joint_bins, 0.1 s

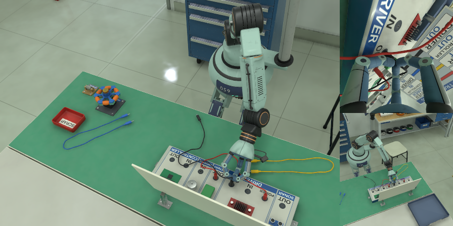R joints -29 34 109 49 -38 -30, 591 230 84, 84 -2 -54, 54 0 84, 3, tips 0 -12 131, 8 3 134, -7 3 134. Torso joints 214. Base. Camera 1199 421 1191, -54 -38 -75, -48 87 -9

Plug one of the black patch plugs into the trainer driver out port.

128 128 128 128 128 128 0 128 128 128 128 128 128 128 128 128 128 128 128 128
